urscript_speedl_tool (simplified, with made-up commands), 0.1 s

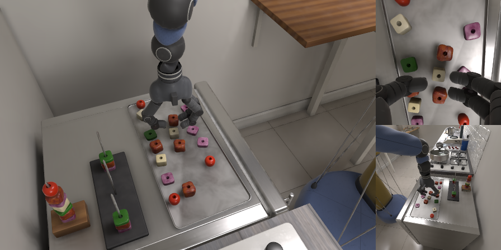R -49 644 585, 0 100 -1, 97 0 25, 35, tips 0 -30 158, 15 28 161, -15 28 160. Camera 1548, -1 74 67, 100 1 0

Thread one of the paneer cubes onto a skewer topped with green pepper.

speedl(in_tool([-0.003, -0.004, 0.095, 0.00, 0.00, 0.00]), a=5)
rq_move(197)
set_thumb([0.000, 0.000, 0.000])
set_index([0.000, 0.000, 0.000])
set_middle([0.000, 0.000, 0.000])
